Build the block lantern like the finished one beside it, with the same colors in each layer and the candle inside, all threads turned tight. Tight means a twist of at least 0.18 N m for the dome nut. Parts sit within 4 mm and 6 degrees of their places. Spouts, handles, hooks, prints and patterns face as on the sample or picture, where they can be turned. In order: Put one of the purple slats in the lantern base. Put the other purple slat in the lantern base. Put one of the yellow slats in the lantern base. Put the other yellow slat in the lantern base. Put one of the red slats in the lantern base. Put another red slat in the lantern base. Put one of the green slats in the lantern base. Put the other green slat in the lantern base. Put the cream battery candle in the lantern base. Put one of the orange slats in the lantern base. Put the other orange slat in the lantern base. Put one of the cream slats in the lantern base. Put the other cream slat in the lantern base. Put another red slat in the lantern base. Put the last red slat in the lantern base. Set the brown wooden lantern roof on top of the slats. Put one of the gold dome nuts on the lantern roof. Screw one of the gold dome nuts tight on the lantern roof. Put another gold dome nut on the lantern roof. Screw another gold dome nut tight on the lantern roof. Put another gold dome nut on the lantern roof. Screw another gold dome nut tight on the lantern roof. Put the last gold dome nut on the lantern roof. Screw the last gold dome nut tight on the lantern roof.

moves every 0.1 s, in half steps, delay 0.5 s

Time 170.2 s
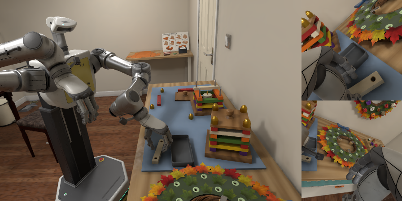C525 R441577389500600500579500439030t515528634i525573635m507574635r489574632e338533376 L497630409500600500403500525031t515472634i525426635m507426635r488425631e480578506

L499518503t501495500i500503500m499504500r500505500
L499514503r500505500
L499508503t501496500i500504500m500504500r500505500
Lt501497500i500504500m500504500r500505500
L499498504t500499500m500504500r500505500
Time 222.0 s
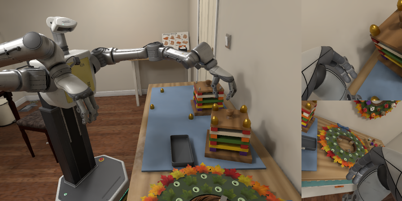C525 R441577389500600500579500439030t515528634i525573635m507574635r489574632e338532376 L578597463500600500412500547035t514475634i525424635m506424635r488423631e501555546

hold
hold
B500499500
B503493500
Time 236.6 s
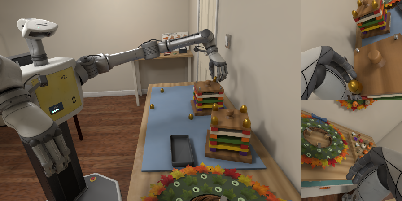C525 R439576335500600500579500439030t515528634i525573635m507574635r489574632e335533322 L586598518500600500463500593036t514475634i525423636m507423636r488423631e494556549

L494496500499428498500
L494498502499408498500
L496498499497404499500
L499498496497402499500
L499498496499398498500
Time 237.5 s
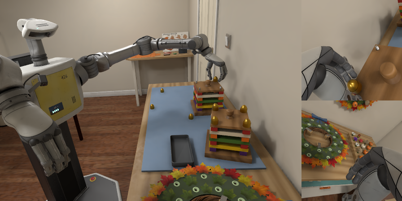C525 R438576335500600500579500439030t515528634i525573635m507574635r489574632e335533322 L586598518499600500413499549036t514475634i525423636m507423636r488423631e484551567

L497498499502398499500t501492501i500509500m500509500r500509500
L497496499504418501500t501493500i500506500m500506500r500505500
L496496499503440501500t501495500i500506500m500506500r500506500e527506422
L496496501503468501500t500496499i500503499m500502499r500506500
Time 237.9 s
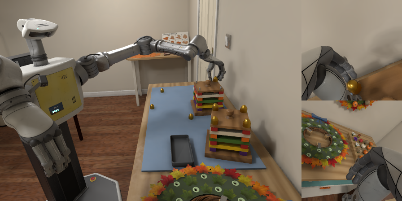C525 R439576335500600500579500439030t515528634i525573635m507574635r489574632e336533322 L586599517499600499406499466036t514475634i525423636m507423636r488423631e488550559

L496496501503494501500t501489497i499506498m500504498r500506500
L496498501502522499500t502483494i498509496m499505497
L496496501500546500500t501484495
L497496503500570500500t501484495i499510497m500505498
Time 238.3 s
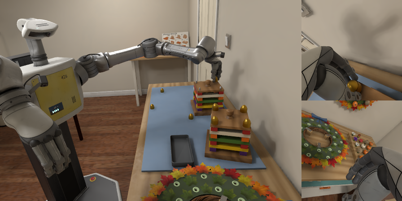C525 R439577335500600500579500439030t515528634i525573635m507574635r489574632e336533322 L586598517500600499443499418022t515469635i525431636m507431636r488431631e494552546

L499496503500588500500t501485495i499511497
L498496501498596501500t501484495e465490572
L498496501497600499500t501484495
L498496501497600499500t501484495
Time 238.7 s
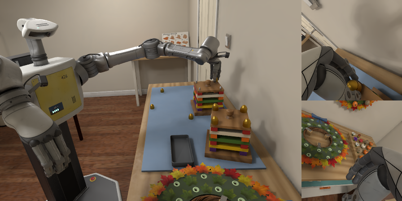C525 R439577335500600500579500439030t515528634i525573635m507574635r489574632e335533322 L586599517500600500445500416019t516466634i525432635m506432635r489437632e494552546

L498496501497598499500t501484495
L498496501498598501500t501484495
L497496499498598501500t501484495
L497496499497598499500t501484495
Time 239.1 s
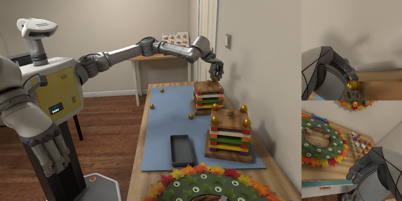C525 R438576335500600500579500439030t515528634i525573635m507574635r489574632e335533322 L586599517499600501406499466018t516466634i525432635m506432635r489437632e487550562

L497494499497596499500t501484495
L497494499499584498500t500484495
L497496499500568500500t500489497i499507498m500504499
L497494497500544500500t500497499i500502499m500501499
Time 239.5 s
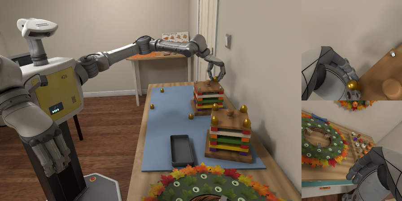C525 R438576335500600500579500439030t515528634i525573635m507574635r489574632e336533322 L586599517499600501404499529018t516466634i525432635m506432635r489437632e484550567

L497496497500522500500t500500499i500499500m500499500
L496496499500508500500t500500499r500499500
L496496499t500499500i500499500m500498500r500498500
L496496499501500502500t500499500i500498500r500498500
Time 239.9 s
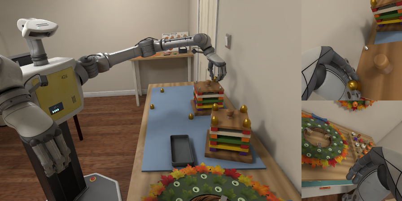C525 R439576335500600500579500439030t515528634i525573635m507574635r489574632e336533322 L586599518500600500444500583018t516466634i525433635m506432635r489437632e489554559

Lt500502500i500496500m500496500r500496500
Lt499506500i500493500m500494500r500491500
Lt499507500i499494500m500494500r500490500
Lt499504500r500491500
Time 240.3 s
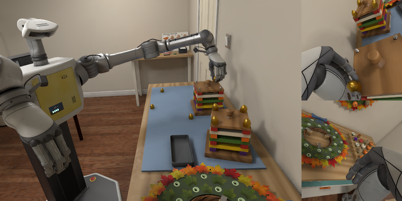C525 R439576335500600500579500439030t515528634i525573635m507574635r489574632e335533322 L586598517501600500463501593022t515469634i526431635m506431635r488437632e493555550

L496498501500496500500
L496498501500484500500e489496521
L496498501500466500500
L496498501500438500500
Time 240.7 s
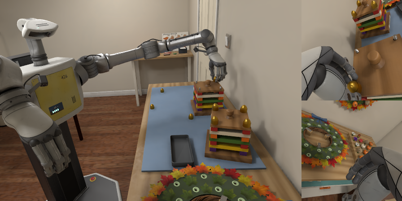C525 R439576335500600500579500439030t515528634i525573635m507574635r489574632e335533322 L586598517500600500464500593032t515473634i526426635m506426635r488429632e493555549

L496498499499416498500
L495496498499406498500e465472551
L497498497499404498500
L499498496499400498500
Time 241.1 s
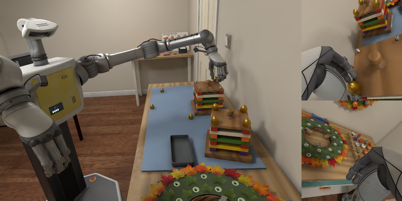C525 R439577335500600500579500439030t515528634i525573635m507574635r489574632e335533322 L586598517500600500459500591037t514476634i525423635m506423635r488423632e492555552

L499498498499398498500
L500496500501394497500
L498496501501394497500t500499500r500501500e537500438
L499496498502394499500t501496500i500504500m500504500r500505500
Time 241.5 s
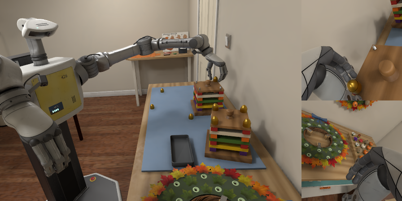C525 R438576335500600500579500439030t515528634i525573635m507574635r489574632e336533322 L585598518499600500412499547037t514476634i525423635m506423635r488423632e483549567

L497496499502394499500t501492500i500507500m500508500r500508500
L497496499503408501500t502490500i500510500m500510500r500506500
L497496499504430501500t500498500i500501500m500501500r500505500
L496496501504458501500t500493498i500503499m500500499r500504500
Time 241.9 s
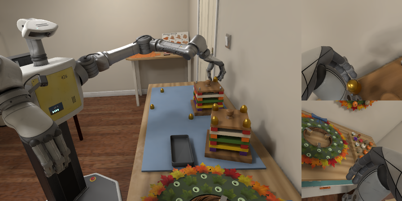C525 R439576335500600500579500439030t515528634i525573635m507574635r489574632e336533322 L586599517499600499402499482037t514476634i525423635m506423635r488423632e485549564

Lt501487496i499505498m500502498
L496496501500512500500t501486496i499507498
L497496503500534500500t500492498i499504499e491492529
L497496503500560500500t500493498
